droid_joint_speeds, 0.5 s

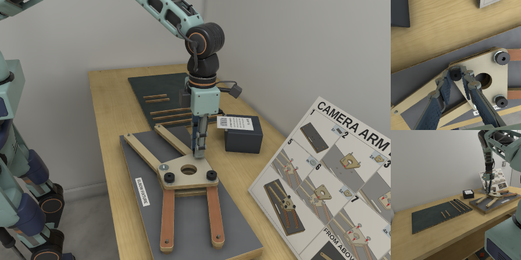R joints 14 57 -35 72 34 61 133, 547 -333 101, 0 0 -100, -9 -100 0, 22. Torso joints 441. Base. Camera 302 -897 541, 33 78 -53, 93 -36 5

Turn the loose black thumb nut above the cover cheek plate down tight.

[0.08, -0.05, 0.16, 0.01, -0.16, -0.06, -0.71, 0.73, 0.000, 0.000, 0.000, 0.000]
